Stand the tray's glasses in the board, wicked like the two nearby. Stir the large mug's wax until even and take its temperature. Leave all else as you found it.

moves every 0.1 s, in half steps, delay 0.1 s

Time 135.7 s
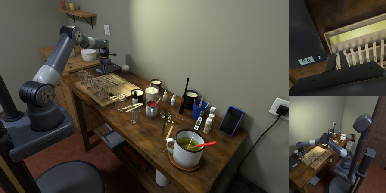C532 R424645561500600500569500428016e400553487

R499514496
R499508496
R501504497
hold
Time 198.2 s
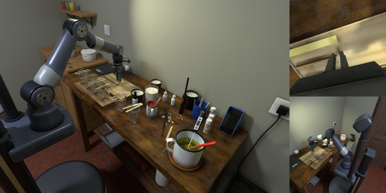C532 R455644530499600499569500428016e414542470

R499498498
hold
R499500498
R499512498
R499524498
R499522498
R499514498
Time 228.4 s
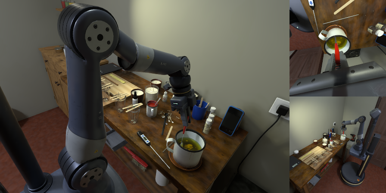C532 R546608374526594479561501579016e472516337

R495498460
R498498425
R534498432
R572500467
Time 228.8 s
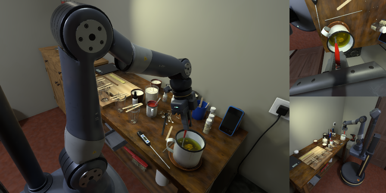C532 R546608366526594479561500580016e468516333

R577500521
R552498564499500498500
R500498579
R451500566
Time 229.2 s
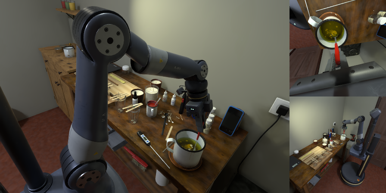C532 R559608369526594479561501579016e479518339

R422498520
R422500470
R458500429
R507500413
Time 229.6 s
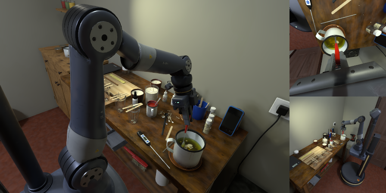C532 R548608376527594479561501580016e471516337

R557500441
R581498485
R569500538
R535498575
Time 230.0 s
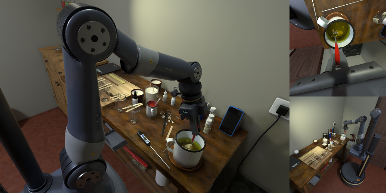C532 R555608363526594479561501579016e474517335

R481498580
R436500552
R420498498
R432498449
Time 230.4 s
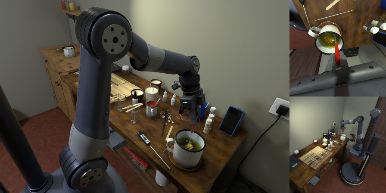C532 R553608377527594478561501580016e477518341

R477500422
R527500422
R569500459
R584498507
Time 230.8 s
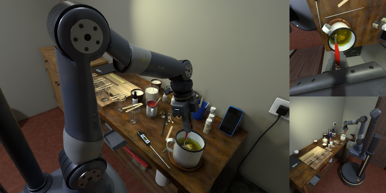C532 R547608364527594479561500580016e469516333

R558500555
R513500580
R459498568
R424498534
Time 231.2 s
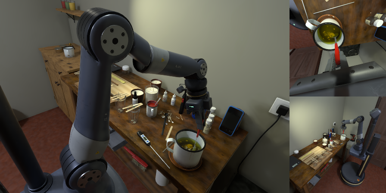C532 R559608373527594479561501579016e479518341

R422498477
R447500434
R499500419
R547500430
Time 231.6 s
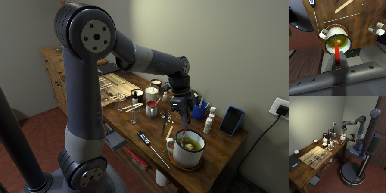C532 R545608373527594479560500580016e469516335

R578500477
R579498529
R540500567
R492500582
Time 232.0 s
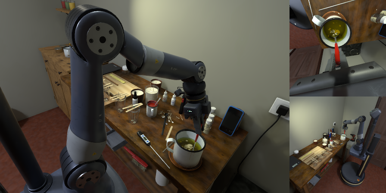C532 R556608364526594479561501579016e477517337

R444498556
R417498512
R429498458
R465500422
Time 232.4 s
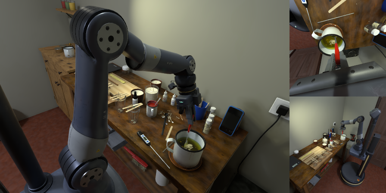C532 R549608377527594479561501580016e474517339

R519500420
R563500446
R581500499
R570500547
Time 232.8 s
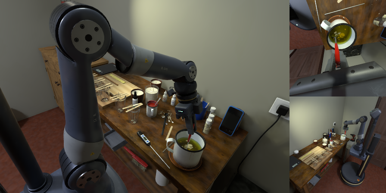C532 R551608362527594479561500579016e471516334

R522498577
R472498577
R433498537
R425500492
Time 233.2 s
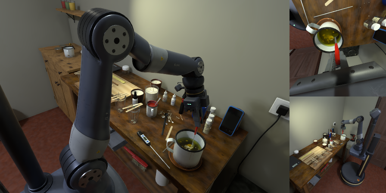C532 R556608376527594478561501579016e479518341

R450500478
hold
R499500498
hold
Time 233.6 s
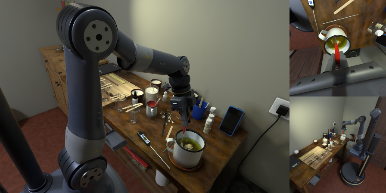C532 R546608374527594479561500580016e471516337

hold
hold
hold
R495500460
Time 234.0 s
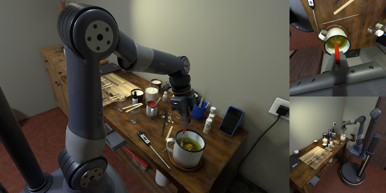C532 R546608374527594479561501579016e472516337

R498500425
R533498430
R572498467
R578498520
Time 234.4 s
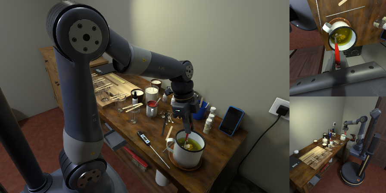C532 R548608363527594480561500580016e469516333

R552500564
R501500581
R452500568
R422498520
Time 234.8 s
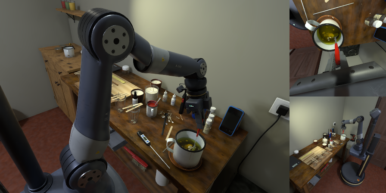C532 R558609373526594478561501579016e479518341

R421498471
R460498428
R507500413
R555500442
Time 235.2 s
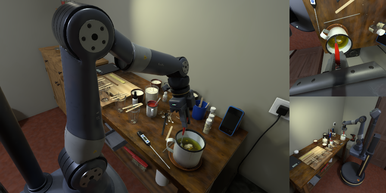C532 R545608370527594479560500580016e469516335

R582498486
R570500540
R535500575
R479498577
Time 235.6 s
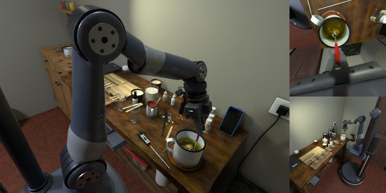C532 R558608366526594479561501579016e477517338

R436498552
R419498501
R432500449
R478500421
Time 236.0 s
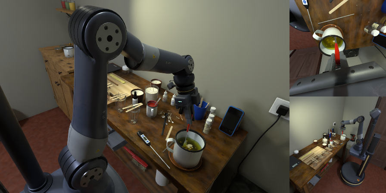C532 R548608376527594478561501580016e474517339

R528500419
R568500457
R584498507
R558500555
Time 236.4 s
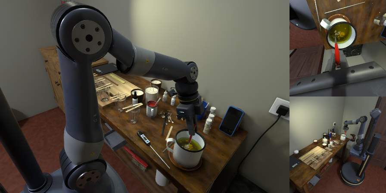C532 R552608362527594480561500579016e471516334

R514500582
R460498570
R422498535
R421498478
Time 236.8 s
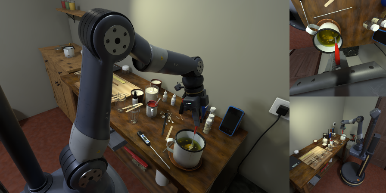C532 R556608376527594478561501579016e478518341

R447500434
R499500419
R547500430
R577500475
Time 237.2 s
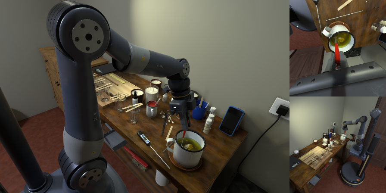C532 R545608366527594479560500580016e468516333

R578498527
R544498569
R492500582
R443498555
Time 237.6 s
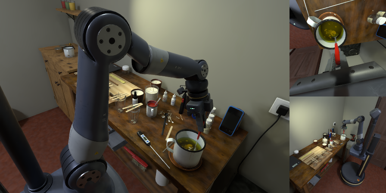C532 R559608370526594479561501579016e479518339

R418498511
R429498458
R466500424
R520500422
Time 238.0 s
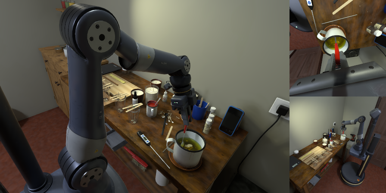C532 R546608373527594479560500580016e471516336

R564500448
R581500499
R568500548
R521500575
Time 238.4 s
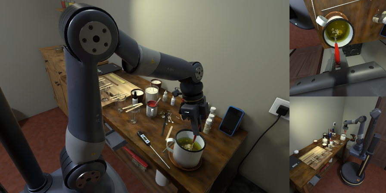C532 R553608362526594479561500579016e474517336

R472498577
R435498536
R425500492
R448500479
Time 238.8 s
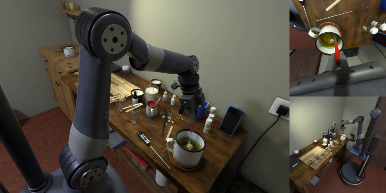C532 R553608377527594478561501580016e476518341

R481498489
R498500497
hold
hold
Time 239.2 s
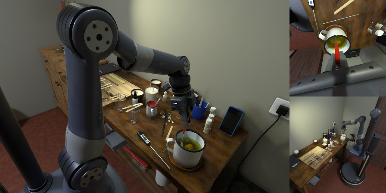C532 R546608374527594479561501580016e471516337

hold
hold
R502500499
hold
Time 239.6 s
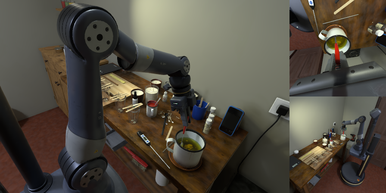C532 R546608374527594479561501579016e472516337

hold
hold
hold
hold
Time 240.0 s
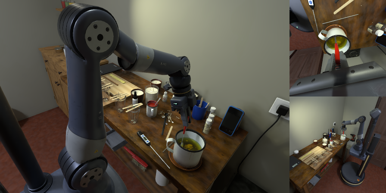C532 R546608374527594479561501579016e472516337

R495498460
R498498425
R534498432
R572500467
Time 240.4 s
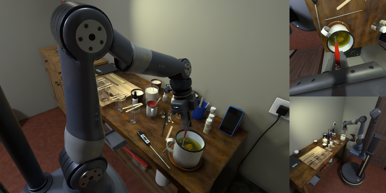C532 R546608366527594479561500580016e468516333

R578500520
R554500563
R501498581
R452498568
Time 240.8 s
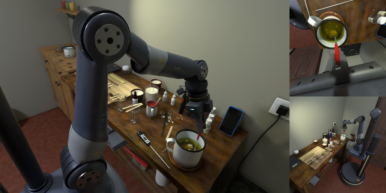C532 R559608369526594479561501579016e479518339

R422498520
R420500469
R458500429
R507500416
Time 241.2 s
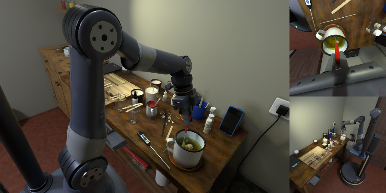C532 R546608374527594479561500580016e471516337

R557500441
R582498486
R572500539
R537500574
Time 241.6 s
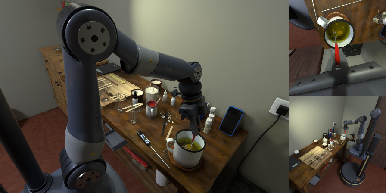C532 R555608363526594479561501579016e474517335

R480498575
R435498550
R418498499
R431500450
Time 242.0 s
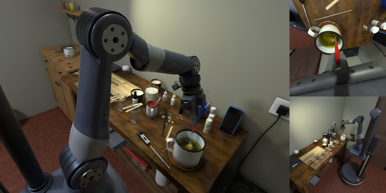C532 R553608377527594478561501579016e477518341

R480500422
R528500419
R569500459
R584498507
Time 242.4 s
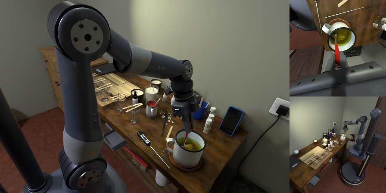C532 R548608364527594479561500580016e469516333

R558500555
R514500582
R460498570
R424498534
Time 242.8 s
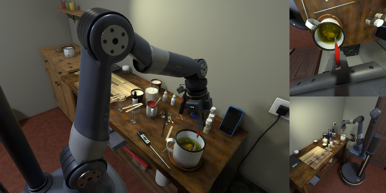C532 R559608373527594479561501579016e480518341

R421498478
R447500434
R499500419
R547498430
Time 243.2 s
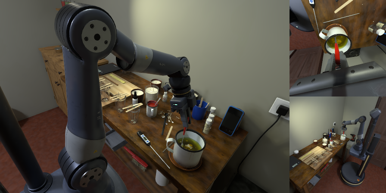C532 R545608371527594479560500580016e469516335

R577500475
R578500527
R544500569
R493498584
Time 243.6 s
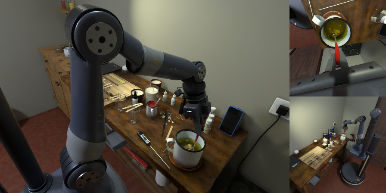C532 R558608365526594479561501579016e477517337

R444498556
R417498512
R429498458
R463500423
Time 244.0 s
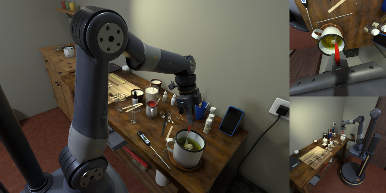C532 R549608376527594479561501580016e474517339

R519500420
R563500444
R581500499
R568500548
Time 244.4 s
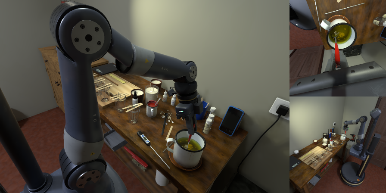C532 R551608362526594479561500579016e471516334

R522500577
R472498577
R434498534
R426498489
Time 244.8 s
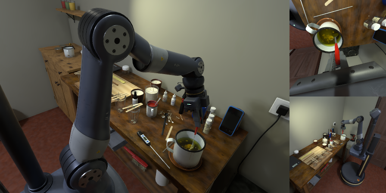C532 R556608376527594478561501579016e479518341

R451500480
R482500491
hold
hold
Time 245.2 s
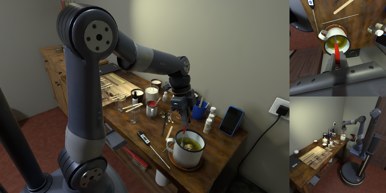C532 R546608374527594479561500580016e472516337

hold
hold
R497500492
R495500460
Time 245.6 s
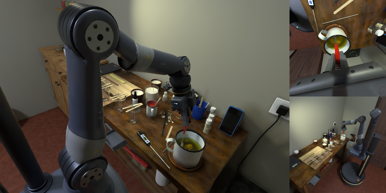C532 R546608374527594479561501579016e472516337

R498498429
R533498435
R572498467
R578500520
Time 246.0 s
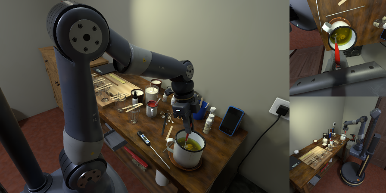C532 R548608363527594480561500580016e469516333

R554500563
R500500579
R452498568
R422498520
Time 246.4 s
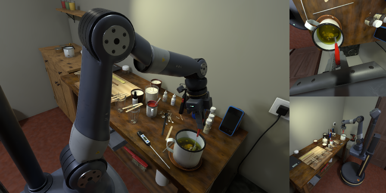C532 R558609373526594478561501579016e479518341

R421498471
R458498429
R506500415
R555500442
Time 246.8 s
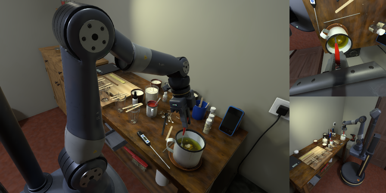C532 R545608370527594479560500580016e469516335

R582500486
R572500539
R535500575
R479498577
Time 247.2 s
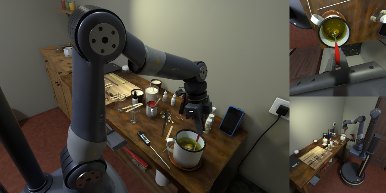C532 R557608364526594479561501579016e477518338

R436498552
R420498498
R431500450
R477500422
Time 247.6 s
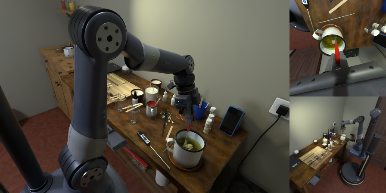C532 R551608377527594479561501580016e474517339

R527500422
R569500459
R584498507
R561500556
